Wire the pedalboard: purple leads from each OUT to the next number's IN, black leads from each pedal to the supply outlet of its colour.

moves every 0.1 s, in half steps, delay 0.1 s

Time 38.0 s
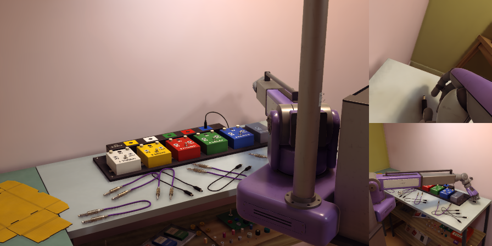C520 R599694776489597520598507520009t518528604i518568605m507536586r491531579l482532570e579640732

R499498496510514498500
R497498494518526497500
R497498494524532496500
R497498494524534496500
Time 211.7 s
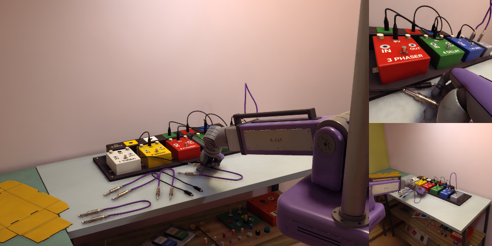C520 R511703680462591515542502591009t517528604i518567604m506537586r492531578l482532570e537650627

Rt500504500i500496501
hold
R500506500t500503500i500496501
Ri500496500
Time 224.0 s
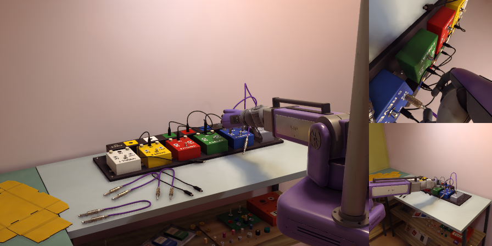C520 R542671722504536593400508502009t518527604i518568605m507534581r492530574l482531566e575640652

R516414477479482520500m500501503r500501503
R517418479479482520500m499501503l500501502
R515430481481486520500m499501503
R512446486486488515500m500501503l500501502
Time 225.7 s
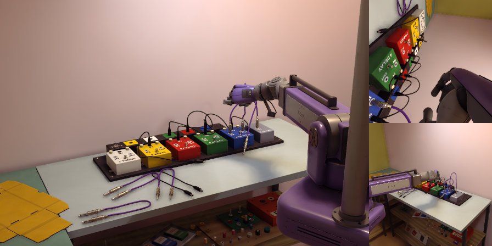C520 R545651715482552584402488486009t518528604i518568605m506536586r492531578l482532570e586624655

R500532500e498534498
R500546500e500548498
R500554500e500554498
R502550500e500550498
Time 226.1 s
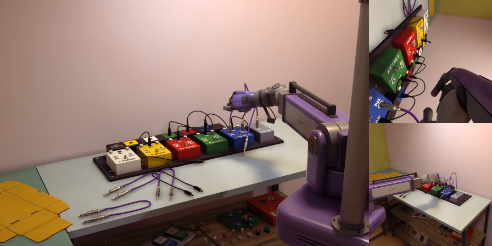C520 R545658716482552583402488486009t518528604i518568605m506536586r492531578l482532570e586630655

R502544498e500544498
R502536498e500538498
R500534500e500538500
R500526500e498530500
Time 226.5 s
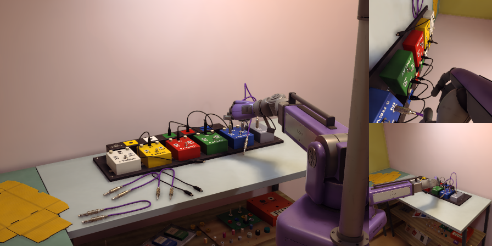C520 R545667716482552584402488486009t518528604i518568605m506536586r492531578l482532570e586639655

hold
R500502498
hold
hold
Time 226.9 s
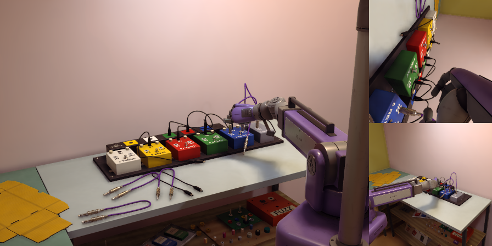C520 R545670716482552584402488486009t518528604i518568605m506536586r492531578l482532570e586643655

hold
R502500500
R508500501496496503500
R516502501491492508500
R523504502486486513500
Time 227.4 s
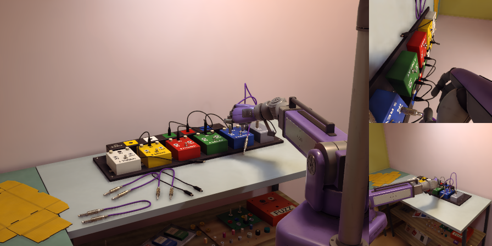C520 R546670716480553582402487484009t518528604i518568605m506536586r492531578l482532570e587643655

R529508503482482515500
R531510505481478518500
R532512507479478520500
R529518505479478520500
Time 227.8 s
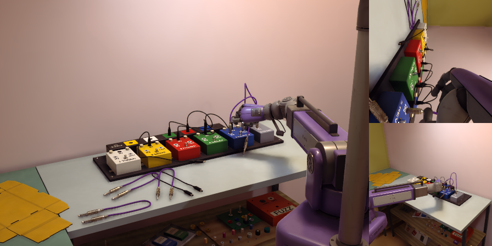C520 R551672716464559572407474475009t518528604i518568605m506536587r492531578l482532570e595645663

R525522506479476520500
R521526504479476518500
R519526505479478518500
R515528503479478518500
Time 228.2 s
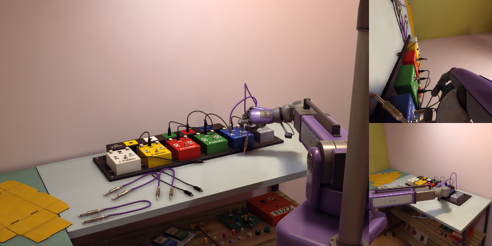C520 R556678716443562553418455465009t518528604i518568605m506536587r492531578l482532570e606653677

R513526504481480518500
R509524505484482515500
R509518503488486510500
R504510501493492505500
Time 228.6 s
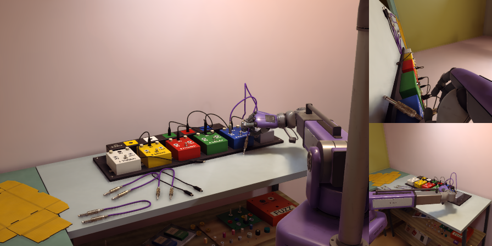C520 R558683717431561538428443461009t518528604i518568605m506536587r492531578l482532570e611662687

hold
R500498498
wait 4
R498498498
hold
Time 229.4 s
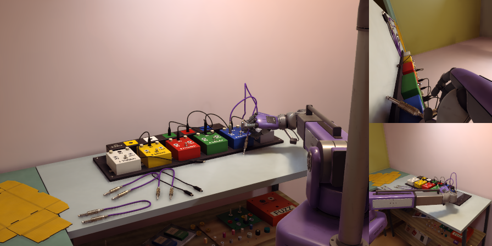C520 R558683717430561537429442461009t518528604i518568605m506536587r492531578l482532570e611662687

hold
hold
R502514500496500501500
R502530500496498503500
